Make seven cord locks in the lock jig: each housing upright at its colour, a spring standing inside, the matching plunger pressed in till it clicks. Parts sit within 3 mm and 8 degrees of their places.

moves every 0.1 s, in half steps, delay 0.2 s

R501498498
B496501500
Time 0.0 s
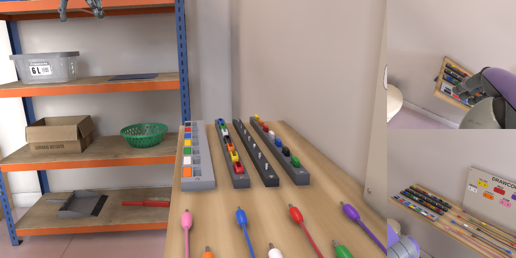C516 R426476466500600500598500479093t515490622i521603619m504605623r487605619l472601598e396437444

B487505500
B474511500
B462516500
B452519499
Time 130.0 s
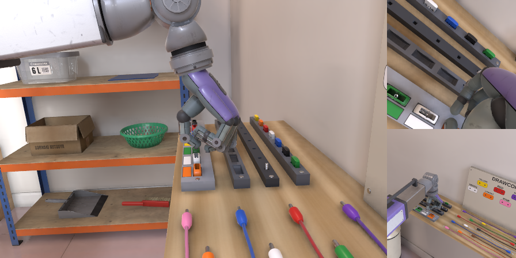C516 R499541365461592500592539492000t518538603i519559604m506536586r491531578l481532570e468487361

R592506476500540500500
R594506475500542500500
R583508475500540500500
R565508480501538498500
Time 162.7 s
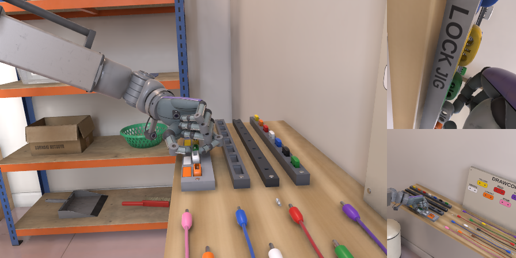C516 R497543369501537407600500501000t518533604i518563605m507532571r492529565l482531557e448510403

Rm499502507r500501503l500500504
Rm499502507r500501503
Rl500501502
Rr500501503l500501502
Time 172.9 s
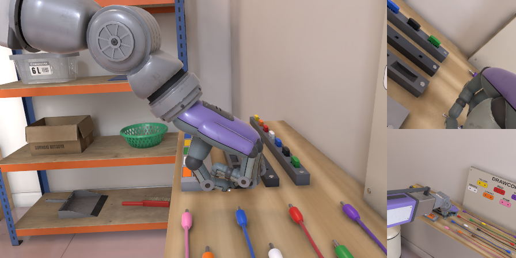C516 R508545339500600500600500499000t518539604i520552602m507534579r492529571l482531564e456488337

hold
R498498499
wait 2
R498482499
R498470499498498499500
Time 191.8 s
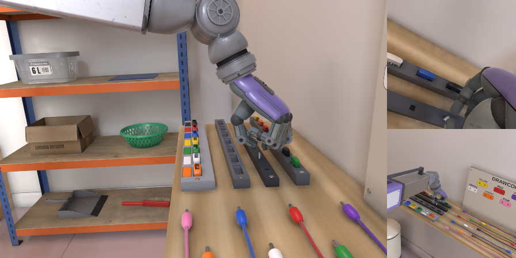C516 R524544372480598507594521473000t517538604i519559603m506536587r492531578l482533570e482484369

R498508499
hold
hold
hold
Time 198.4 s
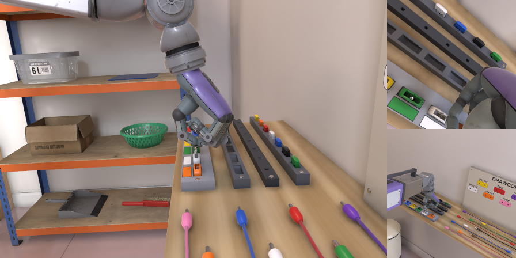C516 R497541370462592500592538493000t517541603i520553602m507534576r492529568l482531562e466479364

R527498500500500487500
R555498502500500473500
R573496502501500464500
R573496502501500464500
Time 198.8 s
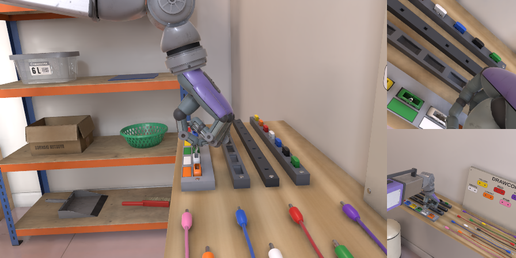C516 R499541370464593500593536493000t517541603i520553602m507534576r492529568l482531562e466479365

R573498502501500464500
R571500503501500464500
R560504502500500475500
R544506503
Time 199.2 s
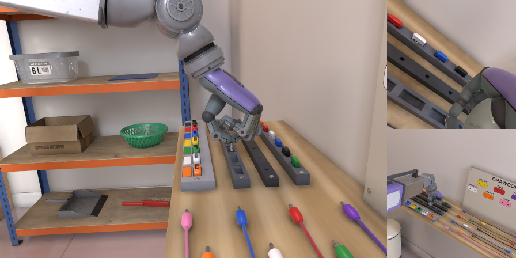C516 R514541371486599501599514493000t517541603i520553602m507534576r492529568l482531562e469482365

R524510501
R507512499501500498500
hold
hold
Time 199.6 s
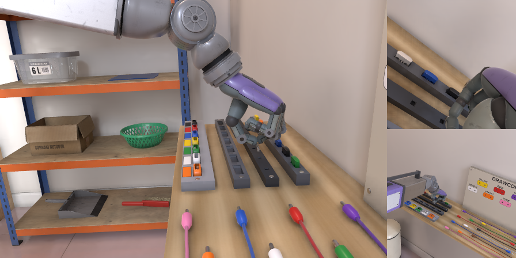C516 R524543372496600500600504493000t517541603i520553602m507534576r492529568l482531562e474485366

R498498499
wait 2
R498500499
R498504499
hold
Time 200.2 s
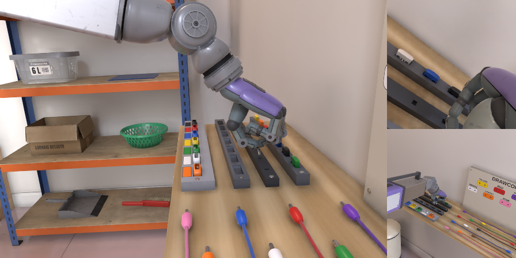C516 R524544372497600501600503493000t517541603i520553602m507534576r492529568l482531562e474486366

hold
hold
R499500497
R499504497
R498506499
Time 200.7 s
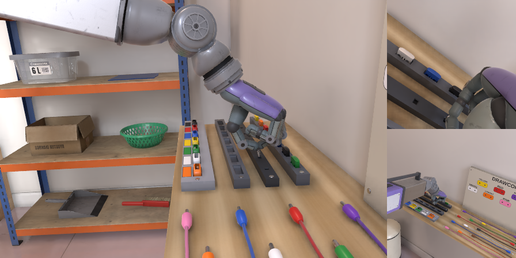C516 R524545372497600501600503493000t517541603i520553602m507534576r492529568l482531562e474487366

R498506499
hold
hold
hold
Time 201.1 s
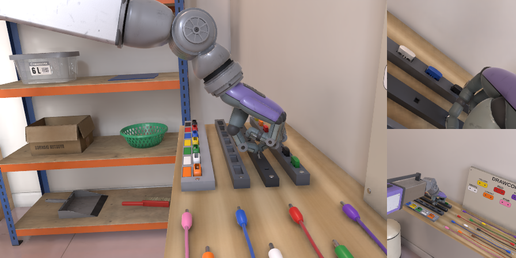C516 R524546372497600501600503493000t517541603i520553602m507534576r492529568l482531562e474488366

Rt500501499r500500499
Rt500500499i500501500r500500501l500500501
Rt500499500r499500500l499500500
Rt500499500r500500499l501500500
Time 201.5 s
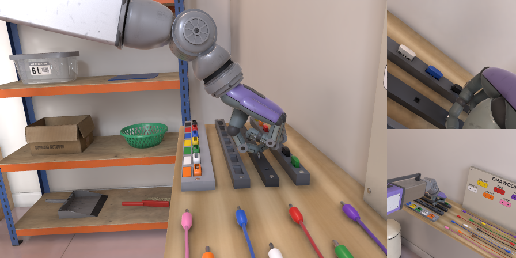C516 R524546372497600501600503493000t517541603i520553602m507534576r492529568l482531562e474488366

Rt500496502i499504502m500501503r500501503l500500503
Rt500497501i499504502m500502504r500502504l501500505
Rt500498500m500502505r499502505l500501504
Rr500501503l500502504
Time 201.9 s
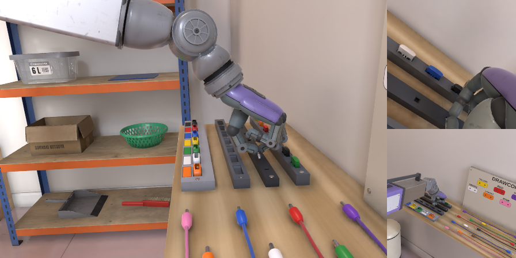C516 R524547372497600501600503493000t517539604i520554602m507534577r492529569l482531562e474488366

Ri500501500m500501503r500501503l500501502
Rm500501503l500501502
R498494499r500500502l500500502
R498490499m500500502
R497484496m500500502r500500502l501500503
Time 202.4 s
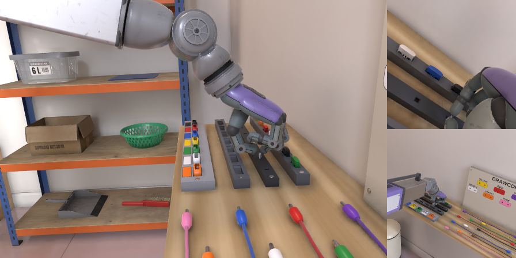C516 R524547372497600501600503493000t517537604i519558604m507536583r492532575l482532567e474488366

R497482492
R497484492m500500502
R498492495
hold
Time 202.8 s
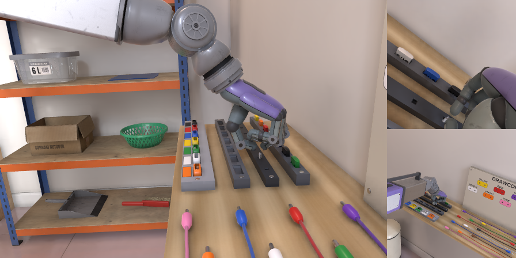C516 R524544371497600501600503493000t517538604i519558604m507536585r492532578l482532570e474487365

hold
hold
R501498498502512510500
R501500498503522520500
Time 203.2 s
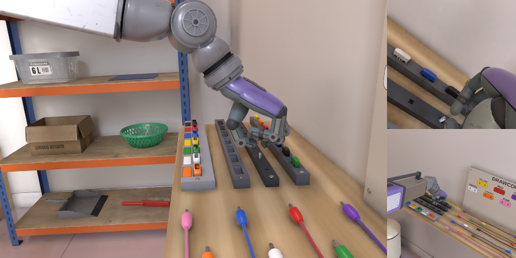C516 R524544371497600501600503493000t517538604i519558604m507536586r492532578l482532570e474486365

R502500501505530525500
R502500501507530526500
R502498501506530528500
R500500500506530528500
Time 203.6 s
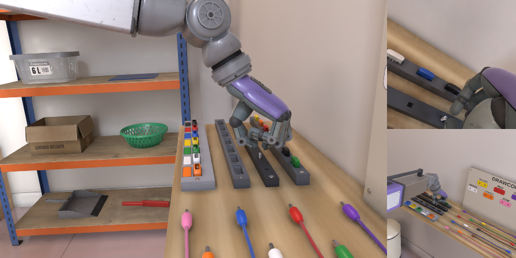C516 R524544371486599504597514481000t517538604i519558604m507536586r492532578l482532570e479484367

R500500500504530527500
R500500500505528525500
R500500500503518515500
R500500500
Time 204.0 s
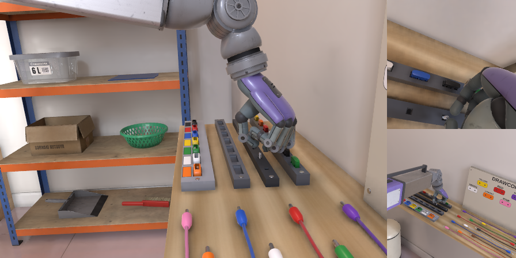C516 R524544371468594513585534460000t517538604i519558604m507536586r492532578l482532570e489482369

hold
hold
R498502499500500500500
R500506500
R500508500
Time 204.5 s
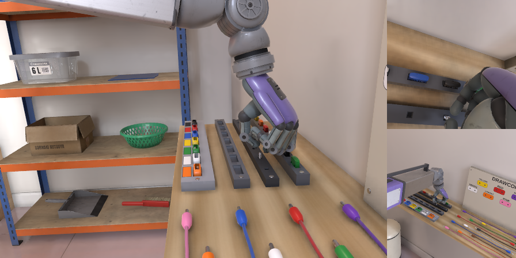C516 R524545372465592516581538456000t517538604i519558604m507536586r492532578l482532570e493482369

R498506499
hold
hold
R498498499
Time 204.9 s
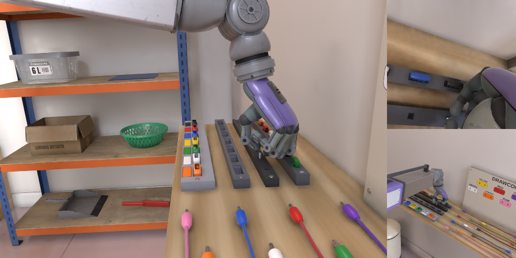C516 R524546372465592516581539456000t517538604i519558604m507536586r492532578l482532570e493484369

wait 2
Rt500503500i500497499
Rt500505500i500496499
hold
Ri500496499
Rt500498500i500499500
Rm500499498r500499497l501500498
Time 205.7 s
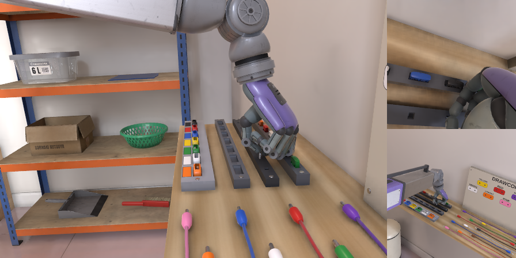C516 R524547372465592516581539456000t517541604i519555603m507536586r492532578l482532570e493484369

Rt500500499i500499499m500499497r500499496l501500497
Rm500499496
Rr500499496l501500498
Rm500499498
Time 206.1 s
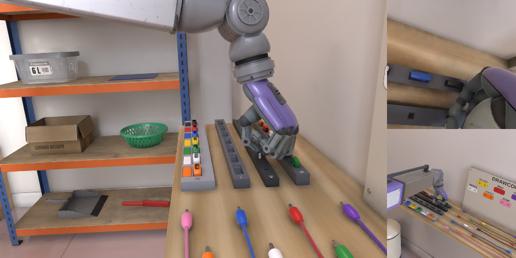C516 R524547372465592516581539456000t517540604i520554603m507536585r492531577l482532569e493484369

Ri500499500
Ri500498499m500499499
Rt501502499m500499498r500499497l501500498
Rm500499496r500499496
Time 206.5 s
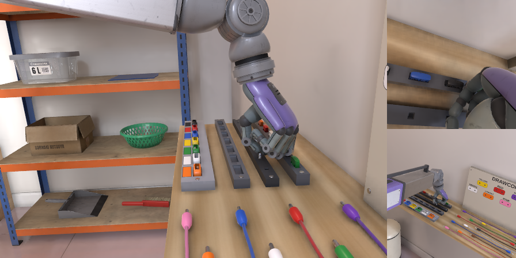C516 R524547372465592516581539456000t517540603i520554602m507535582r492531574l483532566e493484369

Rr500499496l501499497
Ri500498499m500500497r500500496
Rm500500498
Rt500503499l501500499
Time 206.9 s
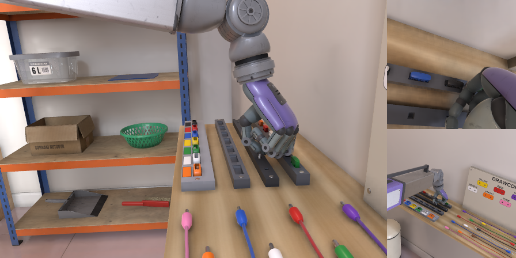C516 R524547372465592516581539456000t518540603i520553602m507534579r492530571l483531564e493484369

R498494499
R498490499r499500498
hold
hold
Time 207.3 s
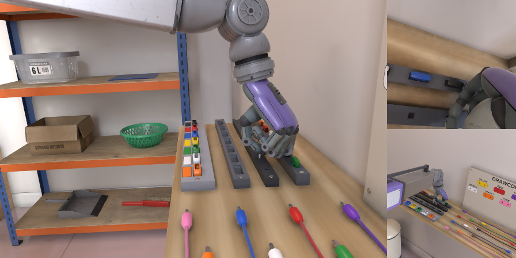C516 R524546372465592516581539456000t518540604i520553602m507534577r492530569l483531562e493484369

hold
R499492497
R496488498
R492484498
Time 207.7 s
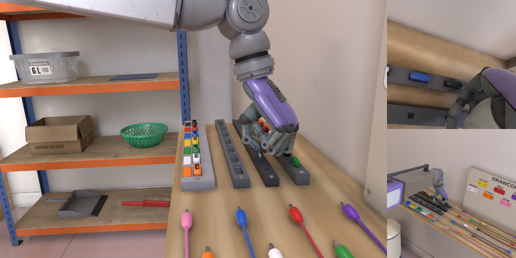C516 R524546372465592516581539456000t518540604i520553602m507534577r492530569l483531562e493483369

R483480498500498500500
R456478497500484500500
R426478495500470500500
R402484494502462501500
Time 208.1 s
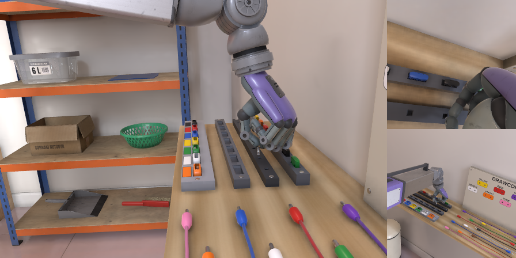C516 R523544372465592516581539456000t518540604i520553602m507534577r492530569l483531562e492481369

R397492494502460501500
R408500495500458500500
R428502496500462500500
R459502497500474500500
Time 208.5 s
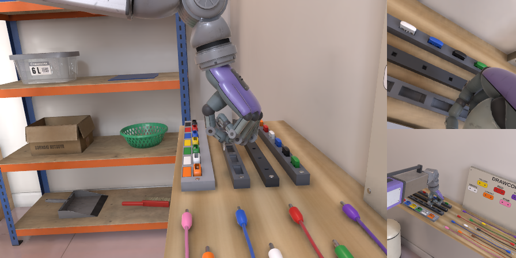C516 R506540370462592508589539476000t518540604i520553602m507534577r492530569l483531562e475478366

R483500498
hold
hold
hold
